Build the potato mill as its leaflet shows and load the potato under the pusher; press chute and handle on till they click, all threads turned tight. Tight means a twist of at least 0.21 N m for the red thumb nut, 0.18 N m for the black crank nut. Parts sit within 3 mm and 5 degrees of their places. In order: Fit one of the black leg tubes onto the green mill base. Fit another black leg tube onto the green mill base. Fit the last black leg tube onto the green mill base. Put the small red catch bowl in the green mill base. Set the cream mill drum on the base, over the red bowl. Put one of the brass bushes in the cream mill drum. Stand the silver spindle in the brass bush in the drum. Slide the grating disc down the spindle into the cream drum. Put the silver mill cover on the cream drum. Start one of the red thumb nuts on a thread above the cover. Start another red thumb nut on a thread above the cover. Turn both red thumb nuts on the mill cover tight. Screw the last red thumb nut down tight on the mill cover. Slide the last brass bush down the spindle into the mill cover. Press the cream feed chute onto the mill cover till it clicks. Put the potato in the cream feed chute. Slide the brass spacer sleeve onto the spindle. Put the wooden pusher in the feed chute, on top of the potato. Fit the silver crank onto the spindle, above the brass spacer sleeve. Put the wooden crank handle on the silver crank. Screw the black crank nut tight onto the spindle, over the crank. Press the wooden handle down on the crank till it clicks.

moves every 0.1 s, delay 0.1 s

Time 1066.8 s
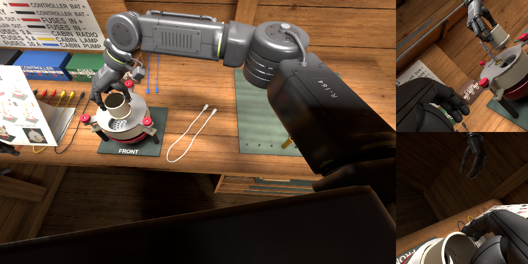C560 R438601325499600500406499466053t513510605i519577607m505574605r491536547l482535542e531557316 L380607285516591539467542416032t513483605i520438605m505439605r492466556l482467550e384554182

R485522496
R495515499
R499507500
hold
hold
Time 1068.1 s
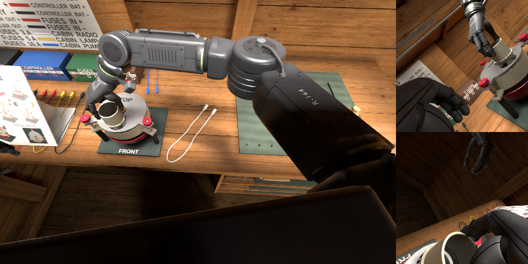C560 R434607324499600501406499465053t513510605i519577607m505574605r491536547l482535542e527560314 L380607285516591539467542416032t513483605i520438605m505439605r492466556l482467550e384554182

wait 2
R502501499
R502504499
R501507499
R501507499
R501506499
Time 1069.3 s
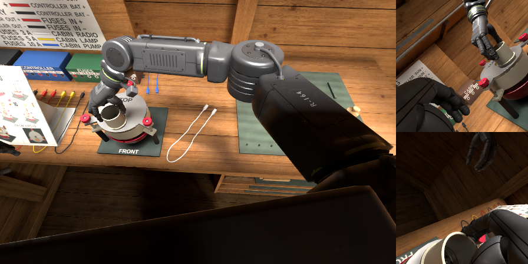C560 R434611324499600501406499465053t513510605i519577607m505574605r491536547l482535542e527562314 L380607285516591539467542416032t513483605i520438605m505439605r492466556l482467550e384554182

hold
R501502500499500499500t500521496i499498500m501483497
R501504500t502533492i499491501m500478495r500500501l500500501
R501507499t502535490i499489500m500476494
R501509499t502536489i499489500m500474493
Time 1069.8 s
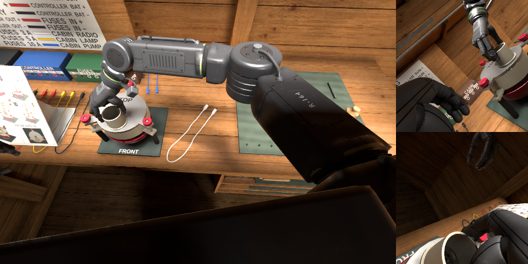C560 R434612325499600500406499465051t513511605i519576607m505574605r491536547l481535543e526563314 L380607285516591539467542416032t513483605i520438605m505439605r492466556l482467550e384554182

R501512499r500500499l501500500
R501514499
Rt503536489i500488500m499477495
hold
R501508499
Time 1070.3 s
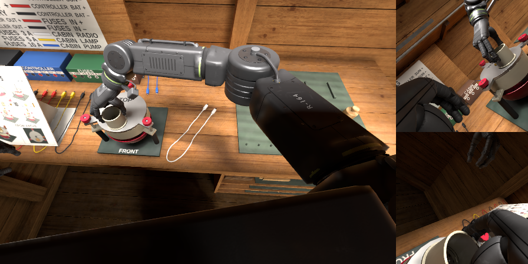C560 R433613325499600500406499466050t513511604i520574607m505573605r491536547l482535543e525564314 L379607285516591540467542416032t513483605i520438605m505439605r492466556l482467550e383554183

R501504500
R501501500
R501499499
R502499499
hold
hold
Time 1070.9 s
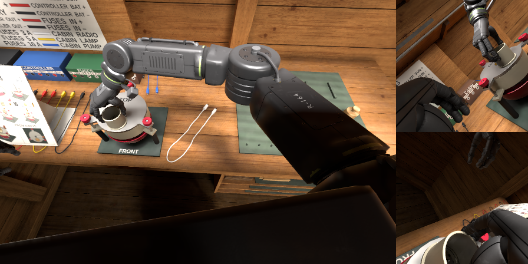C560 R434612325499600500406500465050t513511604i520574607m505573605r491536547l482535543e526563314 L380607285516591539467542416032t513483605i520438605m505439605r492466556l482467550e384554182

hold
R501497499
R501496499
R501495499
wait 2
R502498499t504545482i498483499m500473492
R502500499t503537489i499486500m500478495
Rt500513498i499495500m500492499
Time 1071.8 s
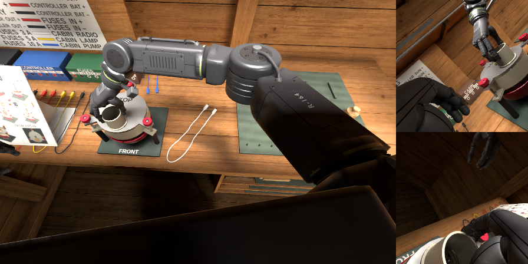C560 R434612324499600500406499465050t513511605i520574607m505574605r491536547l482535543e526563313 L380607285516591539467542416032t513483605i520438605m505439605r492466556l482467550e384554181

Rt500499500i500501500m499500500
Rt500498500i500502500m500501500
Rt500498500i500502501m500502500
Rt500498499i500502500m500502500
R501500499t500495499i500505499m500505500r500499501l500500501
Rt500487500i500507498m500508500l500499503
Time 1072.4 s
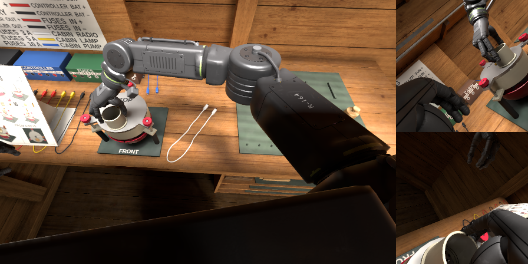C560 R434612324499600500406499465058t513507604i521580607m505577605r491536547l482535543e526563313 L380607285516591539467542416032t513483605i520438605m505439605r492466556l482467550e384554182

Rt500489500i499510497m500506500r500498505
Rt500494500i499512496m500501500r500499504l501499505
R502498499i500507498
R501489499i500502499r500500502l501499503e499491501
R501480499r500500502
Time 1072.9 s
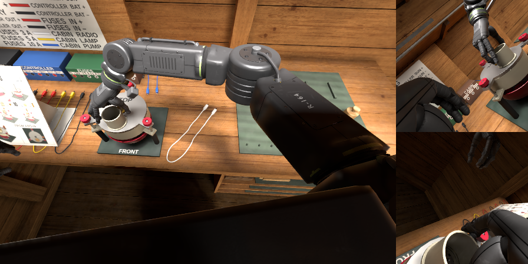C560 R434612324500600500406500465077t513497604i520590604m505582605r491534552l482533548e526563313 L380607285516591539467542416032t513483605i520438605m505439605r492466556l482467550e384554181

R501475499i500499500l500500501
R502476499i500498501r500500502l500500501
R502483499i500497501
Ri500496501
R501497499i500495500r500500501
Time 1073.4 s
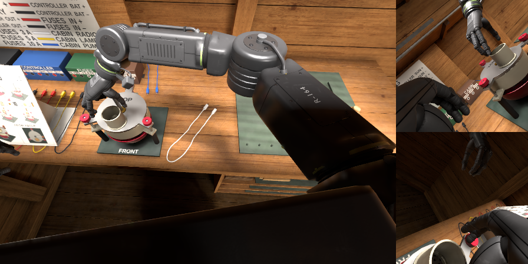C560 R434604325500600500406500465075t513497604i520588605m505582605r492534554l482533550e526558314 L380606285516591539467542416032t513483605i520438605m505439605r492466556l482467550e384554182

Ri500496500
hold
hold
R509494499t500507500i500494500m500495500
R520490500500501500500
R538488501500503500500t500507500i500494500m500495500
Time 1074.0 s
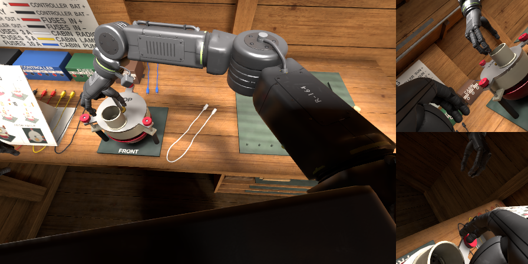C560 R434603324500600500406500465070t513498604i520581605m505581605r492534555l482533550e527558314 L380606285516591539467542416032t513483605i520438605m505439605r492466556l482467550e384554181

R553491502500506500500t500503500i500499500m500499500e554490512
R565495503500510500500t500511500i500494500m500495500r500500499l500500499
R570499503499512500500t500501500i500498500m500497500r500500501l501500500
R571502503499514500500l501500500
R571504502499516500500r500500501e571494493
